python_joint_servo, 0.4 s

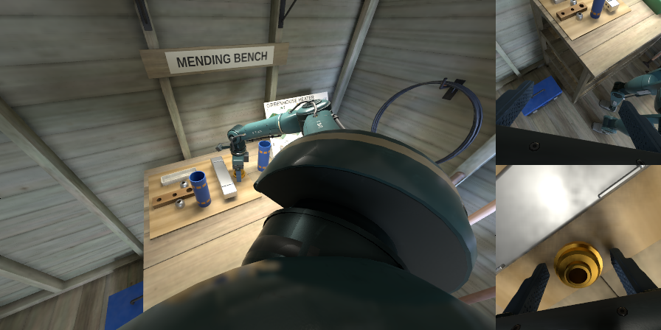R joints 69 74 -96 77 -90 63 -30, 416 -524 31, -1 0 -100, 55 -84 -1, 79. L joints 41 78 -19 119 -60 80 -39, 377 246 345, 16 -67 -73, -98 -20 -2, 110. Torso joints 480. Base. Head -57 41. Camera 75 -71 576, 41 -63 -66, -84 -54 0
right.servo_j([1.205, 1.284, -1.678, 1.341, -1.565, 1.106, -0.519])
right.gripper.move(0.079)
left.servo_j([0.714, 1.354, -0.332, 2.083, -1.052, 1.392, -0.683])
left.gripper.move(0.110)
torso.move(0.480)
base.move(0.000, 0.000, 0.000)
head.move(-0.997, 0.720)

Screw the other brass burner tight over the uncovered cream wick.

right.servo_j([1.204, 1.287, -1.680, 1.351, -1.577, 1.098, -0.507])
right.gripper.move(0.047)
